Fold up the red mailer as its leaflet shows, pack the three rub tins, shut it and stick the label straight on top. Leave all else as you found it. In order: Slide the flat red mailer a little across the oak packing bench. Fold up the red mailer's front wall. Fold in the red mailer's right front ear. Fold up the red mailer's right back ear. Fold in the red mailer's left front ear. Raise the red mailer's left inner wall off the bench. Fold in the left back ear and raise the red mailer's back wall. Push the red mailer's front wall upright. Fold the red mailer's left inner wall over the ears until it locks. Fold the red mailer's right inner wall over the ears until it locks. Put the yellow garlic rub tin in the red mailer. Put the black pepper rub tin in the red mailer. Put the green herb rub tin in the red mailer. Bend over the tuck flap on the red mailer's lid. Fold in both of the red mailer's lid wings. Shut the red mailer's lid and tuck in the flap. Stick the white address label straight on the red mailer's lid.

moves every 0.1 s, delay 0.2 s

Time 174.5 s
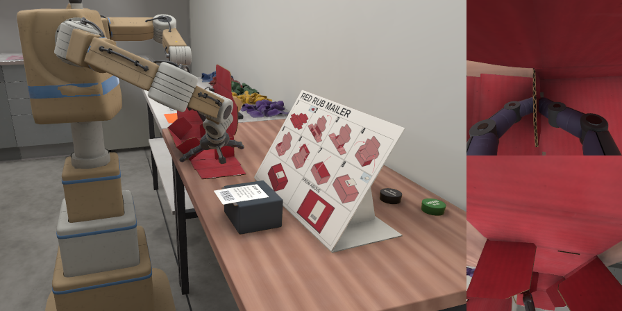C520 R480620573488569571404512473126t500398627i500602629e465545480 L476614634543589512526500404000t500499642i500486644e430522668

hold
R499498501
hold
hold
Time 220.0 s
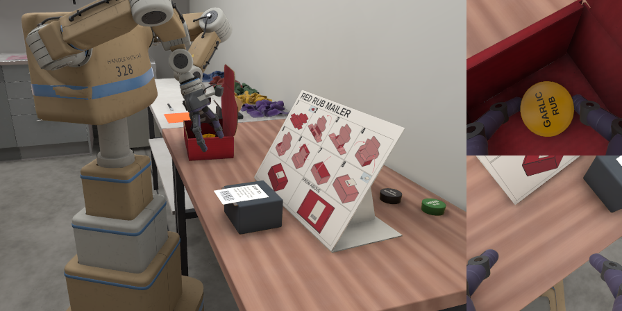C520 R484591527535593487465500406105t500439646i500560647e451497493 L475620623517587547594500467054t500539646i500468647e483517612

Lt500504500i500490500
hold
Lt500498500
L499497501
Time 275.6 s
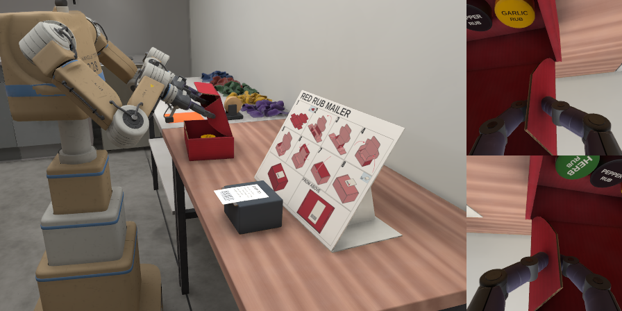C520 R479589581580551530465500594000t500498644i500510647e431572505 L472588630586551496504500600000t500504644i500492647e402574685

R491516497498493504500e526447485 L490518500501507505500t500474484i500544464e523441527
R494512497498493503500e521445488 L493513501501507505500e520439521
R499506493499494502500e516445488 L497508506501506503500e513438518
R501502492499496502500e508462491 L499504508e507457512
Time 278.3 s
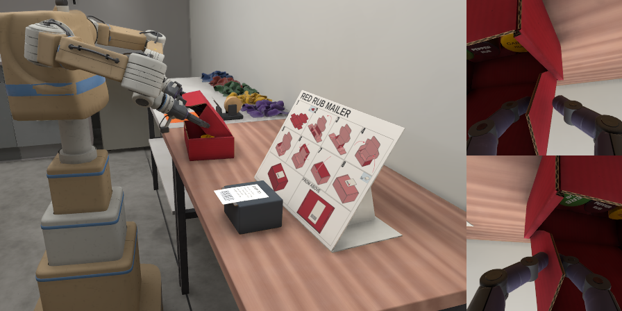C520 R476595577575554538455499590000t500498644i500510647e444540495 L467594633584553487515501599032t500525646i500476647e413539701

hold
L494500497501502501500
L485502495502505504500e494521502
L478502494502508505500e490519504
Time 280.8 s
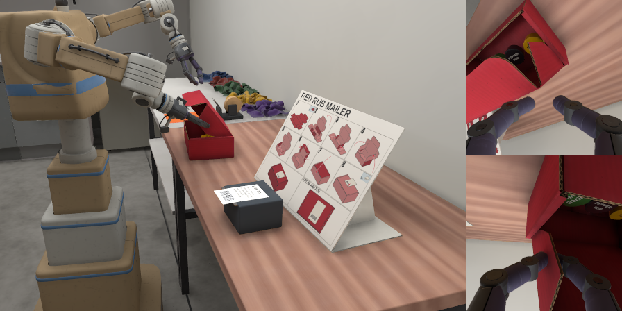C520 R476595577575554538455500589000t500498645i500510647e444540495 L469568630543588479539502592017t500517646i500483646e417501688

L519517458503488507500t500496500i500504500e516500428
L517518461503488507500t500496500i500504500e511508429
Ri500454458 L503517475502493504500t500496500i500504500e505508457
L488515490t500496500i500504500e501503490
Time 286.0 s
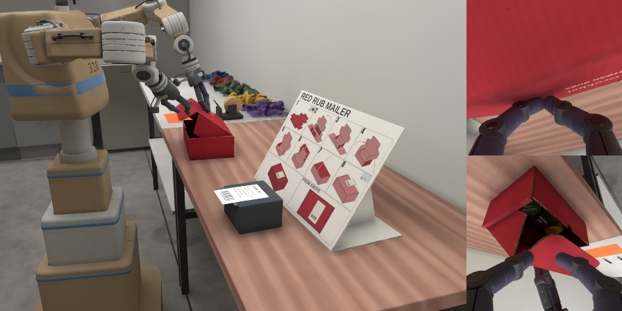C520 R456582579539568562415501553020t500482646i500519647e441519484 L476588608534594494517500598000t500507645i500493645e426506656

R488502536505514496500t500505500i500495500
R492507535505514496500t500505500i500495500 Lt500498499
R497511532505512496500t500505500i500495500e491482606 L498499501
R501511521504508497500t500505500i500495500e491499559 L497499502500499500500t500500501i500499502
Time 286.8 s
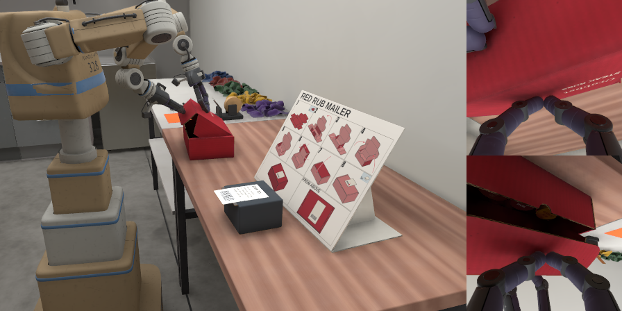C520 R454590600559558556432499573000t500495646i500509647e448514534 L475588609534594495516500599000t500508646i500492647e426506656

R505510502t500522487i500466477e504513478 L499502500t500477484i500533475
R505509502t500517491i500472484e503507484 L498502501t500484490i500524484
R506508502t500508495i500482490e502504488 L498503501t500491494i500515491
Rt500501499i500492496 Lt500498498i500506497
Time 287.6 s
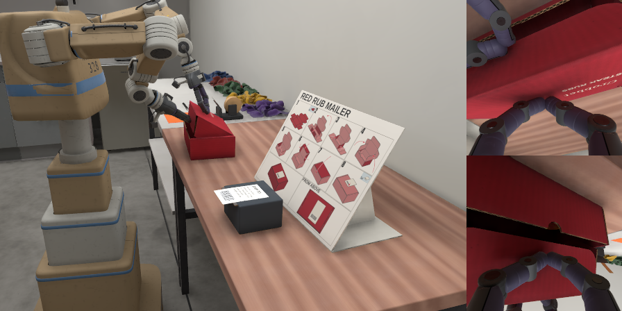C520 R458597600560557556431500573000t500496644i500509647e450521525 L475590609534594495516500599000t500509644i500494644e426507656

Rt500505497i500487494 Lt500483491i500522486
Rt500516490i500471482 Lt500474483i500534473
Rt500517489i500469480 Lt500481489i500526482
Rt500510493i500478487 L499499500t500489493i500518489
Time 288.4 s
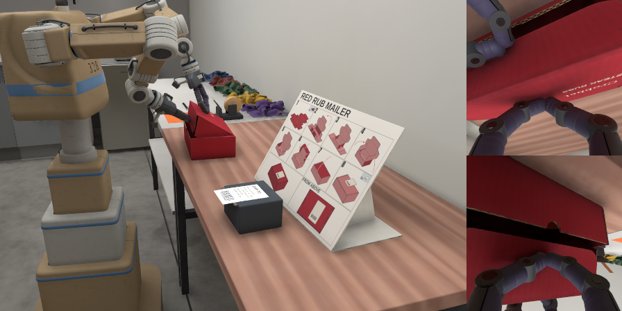C520 R458597600560557556431500573000t500495643i500509647e450521525 L475590609534594495516500599000t500508643i500496643e426507656

Rt500495502i500499500 Li500495502
Rt500496502i500498500 Lt500491497i500509496
Rt500500499i500488494 Lt500479489i500525484
Rt500512492i500471481 Lt500474484i500533475
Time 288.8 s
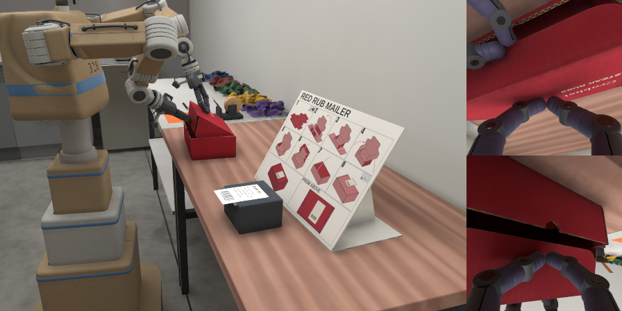C520 R459597600560557556431500573000t500493643i500509647e450521525 L475590609534594495516500599000t500509643i500495643e426507656

Rt500522485i500461468 Lt500482489i500525483
Rt500518489i500467475 Lt500489493i500517490
Rt500511493i500475483 Lt500495497i500508496
Rt500504497i500484490 Lt500502500i500498501
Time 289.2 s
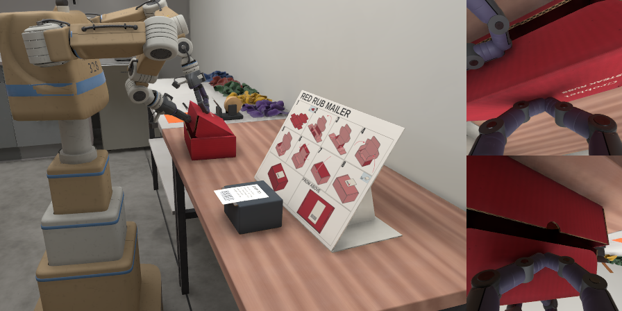C520 R459597600560557556432500573000t500495641i500504645e450521525 L475590609534594495516500599000t500507642i500496642e426507656

Rt500498500i500493496 Lt500504501i500494503
Rt500492503i500503501
Rt500492503
Rt500495502i500498499 Lt500491496i500508496
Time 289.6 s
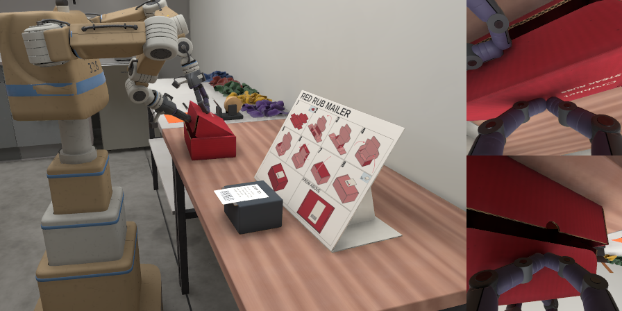C520 R458597600560557556431500573000t500493641i500505645e450521525 L475590609534594495516500599000t500511643i500495643e426507656

Rt500509496i500479488 Lt500479489i500525484
Rt500520489i500465474 Lt500474484i500533475
Rt500521487i500467473 Lt500482490i500525484
Rt500514492i500474481 Lt500489494i500516491
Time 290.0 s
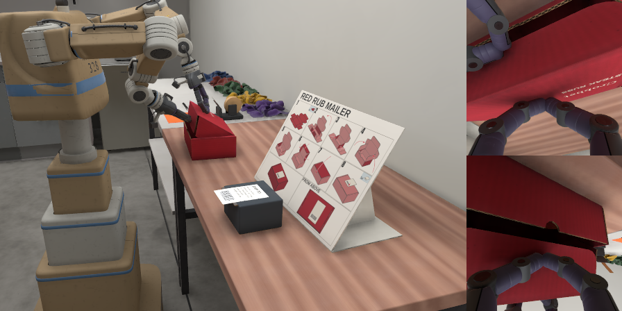C520 R459597600560557556432500573000t500493641i500503644e450521525 L475590609534594495516500599000t500506642i500496642e426507656

Rt500507496i500482488 Lt500495498i500507497
Rt500500499i500491495 Lt500502501i500498502
Rt500494502i500500501 Lt500504501i500494503
R499499501t500491504i500505503 L499500500
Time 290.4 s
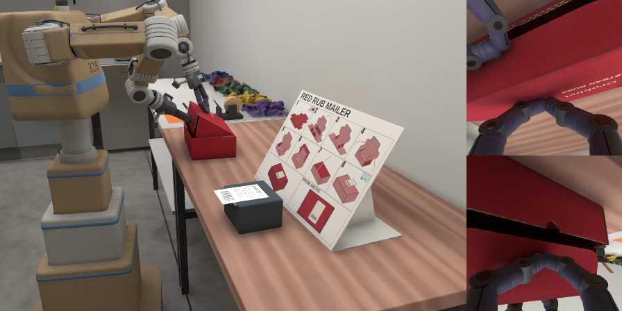C520 R459597600560557556432500573000t500493640i500504644e450521525 L475590609534594495516500599000t500508643i500496643e426507656

R501502500 L500503500
R502505500t500505497i500486491 L501506500500499500500t500488494i500513492
R500506500t500519489i500469476 L500508500t500476487i500529480
R496506500t500522486i500466471 L498508500t500474483i500533474
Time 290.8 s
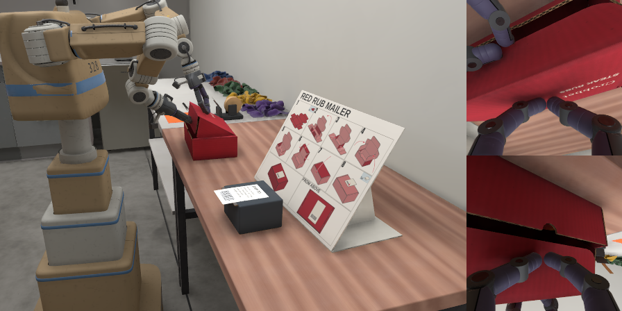C520 R459598600560557556432500573000t500490641i500504644e450521525 L476591609534594495515500599000t500509642i500496642e427508656

R494505500t500515492i500475482 L497508500t500481489i500525483
R493505500t500507496i500483489 L496508500t500476485i500532476
R492506500t500501500i500492496 L496508500t500475485i500533476
R492505497499498501500t500495502i500501501e500498501 L495509500t500474485i500534475
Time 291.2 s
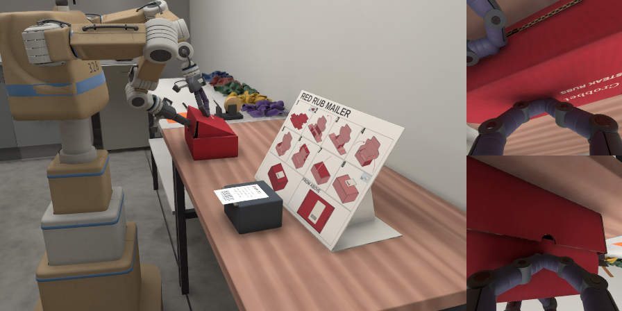C520 R457601600560557556432500573000t500493639i500503642e450523526 L475595609534594495515500599000t500506641i500496641e427510656

R491491490497494502500t500492504i500507504e501490481 L494509499i500535475
R492478481495490504500t500493503e500482457 L492509499i500536474
R497476474494487504500t500503499i500495497e496483439 L491510498t500474484i500537473
R503479471494486504500t500519491i500475483e490486433 L492511498
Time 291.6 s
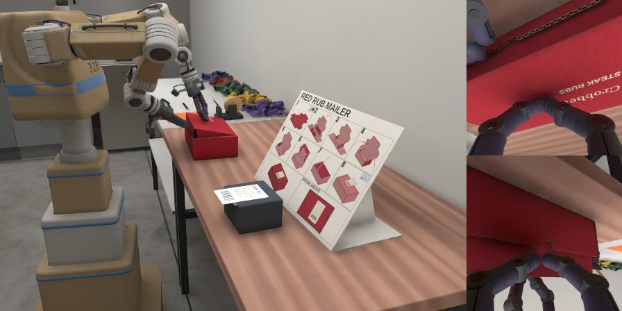C520 R454599595553561558426501567006t500485643i500508646e450519518 L473599608534594495515500599000t500505642i500495643e428512656

R508481470494486505500t500529484i500462470e484491433 L493513498i500538473
R510483469494487505500t500521489i500472479e480491442 L494512499t500473483i500538472
R510485469494488504500t500513493i500479487e479485455 L496508501
R509486473494489504500t500507496i500487493 L497501501t500472483i500539471
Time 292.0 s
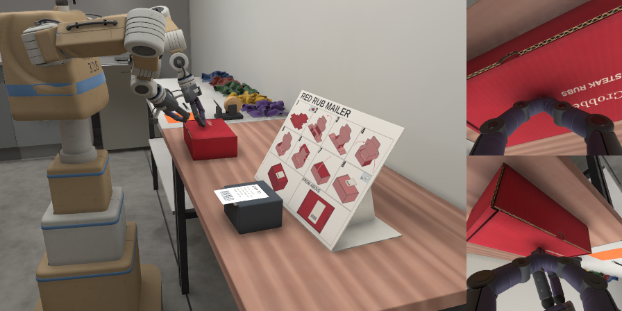C520 R457591582537570561414501551000t500492641i500502642e444514491 L471603608534594495514500599000t500505643i500495644e428515656

R505491484496493503500t500500499i500496498 L497482501t500479488i500532479
Rt500494502i500505503 L498466501t500474483i500538471
Rt500494502i500507503 L499472501t500473482
Ri500506503 L498489501i500539471
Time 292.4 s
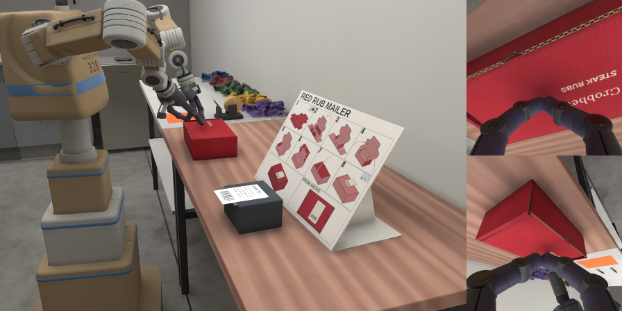C520 R460588574528574561409500542000t500489642i500503643e438510482 L471596608534594495515500599000t500505644i500495644e427511657

Rt500511495i500485491 Lt500472482i500539470
Rt500524487i500468477
Rt500527485i500465472
Rt500520489i500472479 Lt500478486i500532478
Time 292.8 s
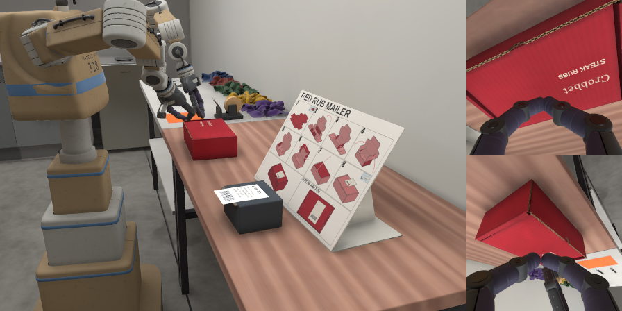C520 R459588574528574561409500542000t500491641i500502642e439510482 L471594608534594495515500599000t500505644i500495644e427509657

Rt500513493i500479486 L498499502t500484491i500524486
Rt500507497i500487493 L498499503t500491495i500515492
Rt500500499i500496498 Lt500497498i500506497
Rt500494502i500505503 Lt500502500i500499501
Rt500494502i500507503 Li500499500
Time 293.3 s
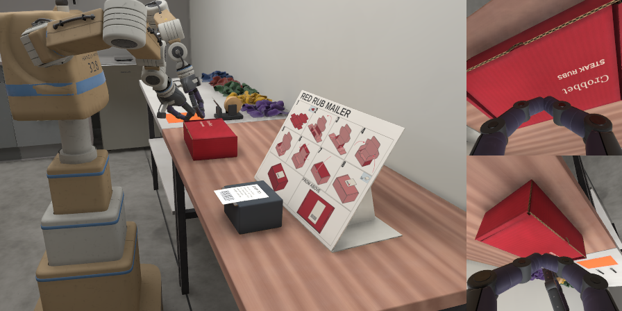C520 R459588575528574561409500542000t500491641i500502642e439510482 L471594608534594495515500599000t500506645i500495645e427509657

Ri500506503
Rt500511495i500485491 Lt500493496i500509495
Rt500524487i500467477 Lt500482489i500525484
Rt500527485i500464472 Lt500479487i500529480
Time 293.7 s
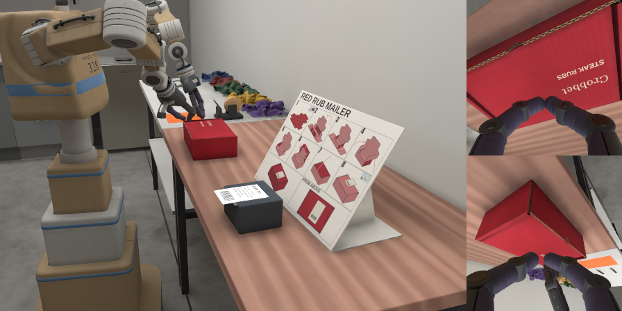C520 R459588575528574561409500542006t500486643i500508645e439510482 L471594608534594495515500599000t500508645i500494645e427509657

Rt500520489i500472479 Lt500487492i500520488
Rt500513493i500479487 Lt500494496i500511494
Rt500506496i500487493 Lt500501500i500501500
Rt500500499i500496499 Lt500503501i500496502
Rt500494502i500506503
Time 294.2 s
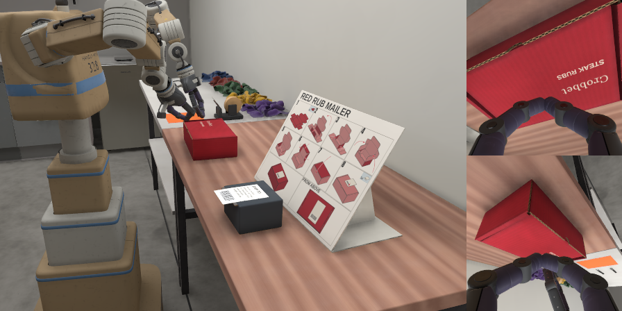C520 R459588575528574561409500542000t500491641i500502642e439510482 L471594608534594495515500599000t500508643i500495644e427509657

Rt500494502i500507503 Li500498501
Rt500496502 Lt500489495i500516492
Rt500510496i500486492 Lt500477487i500532478
Rt500523488i500469478 Lt500474482i500536470
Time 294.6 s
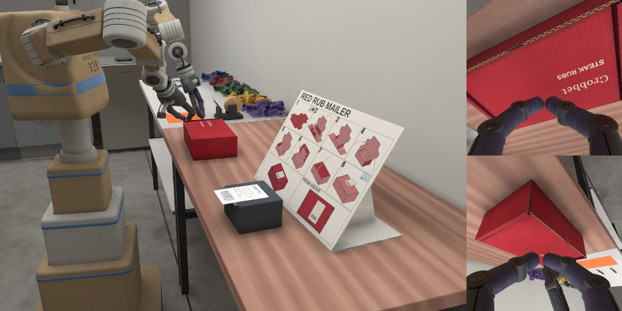C520 R459588575528574561409500542006t500485643i500508645e439510482 L471594608534594495515500599000t500507643i500494644e427509657

Rt500527485i500464472 Lt500480487i500529478
Rt500519490i500474482 Lt500487492i500521486
Rt500512494i500482489 Lt500494496i500512493
Rt500505497i500490495 Lt500500499i500503499
Rt500498500i500499500 Lt500505501i500496502
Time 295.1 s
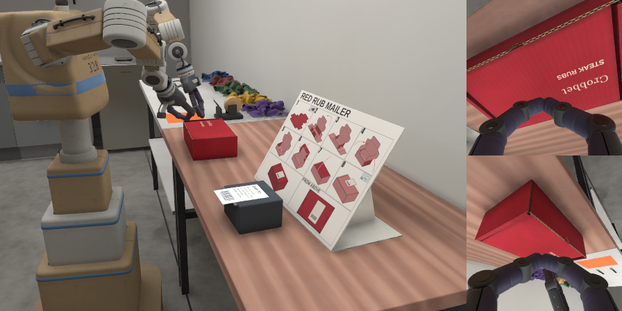C520 R459588575528574561409500542000t500492641i500502642e439510482 L471594608534594495515500599000t500506642i500495643e427509657

Rt500494502i500506503 Li500496502
Rt500495502i500506503 Lt500503501
Rt500501499i500498499 Lt500489496i500515492
Rt500516492i500478486 Lt500477488i500531479
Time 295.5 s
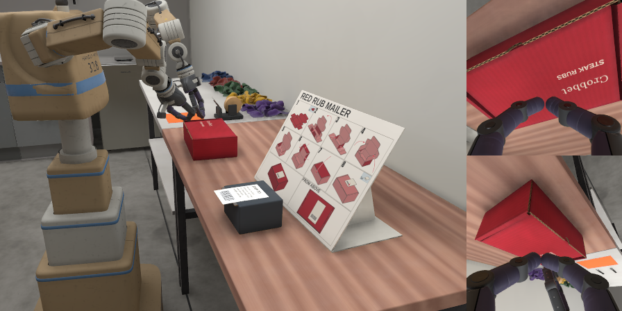C520 R459588575528574561409500542003t500486643i500506644e439510482 L471594608534594495515500599003t500511643i500492645e427509657

Rt500527485i500465473 Lt500474483i500535471
Rt500523487i500470476 Lt500481488i500528480
Rt500515491i500477484 Lt500488493i500520488
Rt500509495i500485491 Lt500494497i500512494
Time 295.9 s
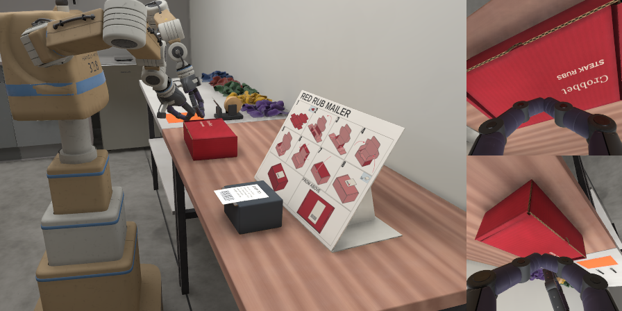C520 R459588575528574561409500542000t500491641i500502642e439510482 L471594608534594495515500599000t500506642i500495643e427509657

Rt500502498i500494497 Lt500501500i500502499
Rt500496501i500503502 Lt500506502i500495503
Rt500493503i500507504
Rt500495502 Lt500502500i500498501
Rt500506498i500493496 Lt500486493i500519489
Rt500520491i500474483 Lt500475485i500534475
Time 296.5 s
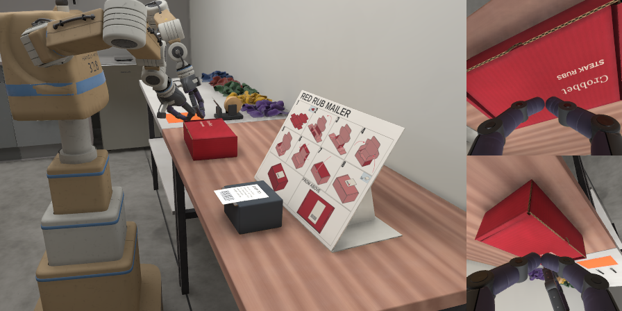C520 R459588575528574561409500542004t500486643i500506645e439510482 L471594608534594495515500599003t500511643i500491646e427509657

Rt500528484i500463471 Lt500475485i500534473
Rt500520488i500472479 Lt500483490i500526482
Rt500513493i500480487 Lt500490494i500518489
Rt500507496i500488493 Lt500496497i500509495
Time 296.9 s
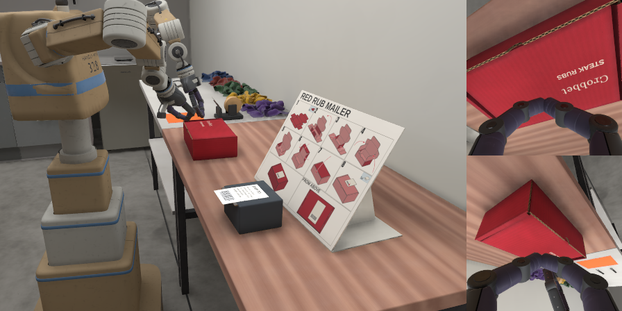C520 R459588575528574561409500542000t500491641i500502642e439510482 L471594608534594495515500599000t500506641i500495643e427509657

Rt500500499i500497499 Lt500502501i500500501
Rt500494502i500506503 Lt500506502i500495503
Rt500494502i500507503
Rt500497501i500504502 Lt500500501i500500501
Rt500512494i500483490 Lt500485494i500520489
Rt500525487i500467476 Lt500474486i500535475
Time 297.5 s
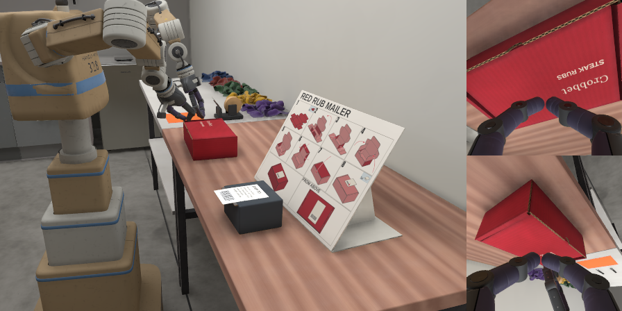C520 R459588575528574561409500542005t500485643i500507644e439510482 L471594608534594495515500599004t500511643i500491646e427509657

Rt500525486i500467474 Lt500475484i500535472
Rt500517491i500476484 Lt500482489i500527481
Rt500510495i500484491 Lt500489494i500519488
Rt500503498i500493496 Lt500495497i500510494
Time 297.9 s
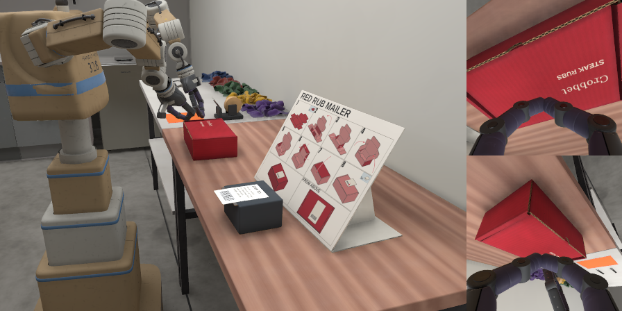C520 R459588575528574561409500542000t500491641i500502642e439510482 L471594608534594495515500599000t500506642i500495644e427509657

Rt500497501i500501501 Lt500502500i500501499
Rt500493502i500507503 Lt500506502i500496502
Li500496502
Rt500505498i500493497 Lt500501501i500499501
Rt500520491i500474484 Lt500486493i500519489
Rt500528484i500463471 Lt500475485i500534475
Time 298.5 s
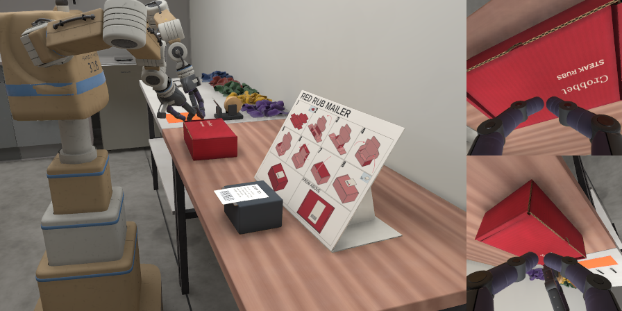C520 R459588575528574561409500542003t500486643i500506644e439510482 L471594608534594495515500599003t500511644i500491645e427509657

Rt500520489i500472479 Lt500475484i500534473
Rt500513493i500479487 Lt500483490i500526482
Rt500507496i500488493 Lt500489494i500518489
Rt500500499i500497499 Lt500496497i500509495
Rt500494502i500506503 Lt500502500i500500501
Rt500494502i500507503 Lt500506502i500495503
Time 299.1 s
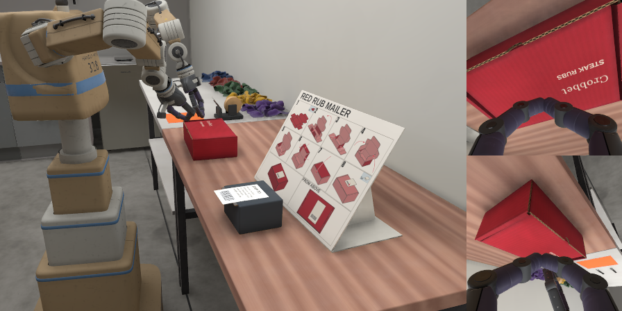C520 R459588575528574561409500542000t500491642i500502642e439510482 L471594608534594495515500599000t500506641i500495643e427509657

Rt500497501i500504501
Rt500513494i500483490 Lt500500501i500500501
Rt500525487i500467476 Lt500485494i500520489
Rt500525485i500467474 Lt500474486i500535475
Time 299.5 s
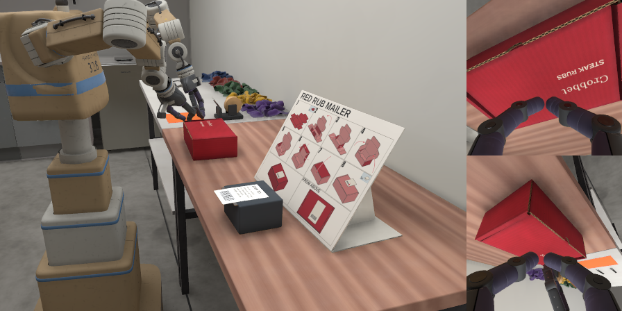C520 R459588575528574561409500542004t500486643i500507644e439510482 L471594608534594495515500599004t500511643i500491646e427509657

Rt500517491i500476484 Lt500475484i500535472
Rt500510495i500484491 Lt500482489i500527481
Rt500503498i500492496 Lt500489493i500519487
Rt500497501i500501501 Lt500495497i500511494
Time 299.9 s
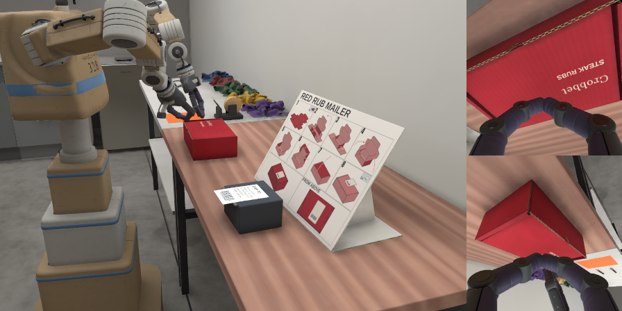C520 R459588575528574561409500542000t500491641i500502642e439510482 L471594608534594495515500599000t500505642i500495644e427509657

Rt500493503i500507504 Lt500502500i500501499 B500497500
Rt500495502 Lt500506502i500496502 B501490501
Rt500503499i500497499 Li500496502 B502478503
Rt500518491i500476485 Lt500503501 B502467504
Rt500528484i500463471 Lt500489495i500515492 B503457505
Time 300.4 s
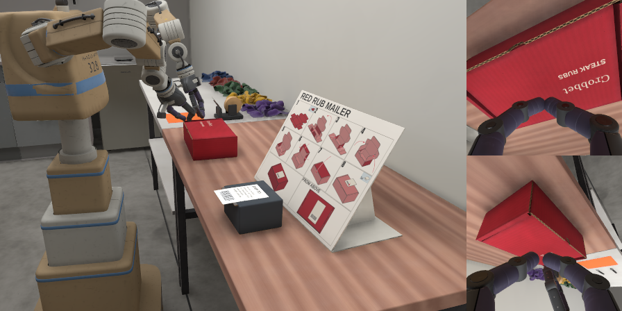C520 R460588573528575561409500542006t500485644i500508645e440510478 L471594606534594495514500599000t500510643i500493645e428509653

R499499496t500522487i500470476 Lt500476487i500532478 B504449506
Rt500514492i500478485 Lt500473483i500536471 B505441508
Rt500508496i500486492 Lt500481488i500528480 B505436508
Rt500501499i500495497 Lt500488493i500520488 B505434508
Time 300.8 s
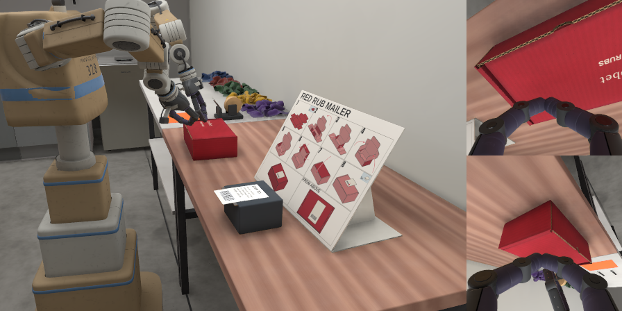C520 R465588555527575561408500540000t500492641i500502642e447510459 L476594589534594496513500599000t500506642i500496643e431509634

Rt500495502i500504502 Lt500494497i500512494 B505435508
Rt500494502i500507503 Lt500501500i500503499 B505437508
Ri500506503 Lt500506502i500495503 B504440507
Rt500509496i500487493 B503446506
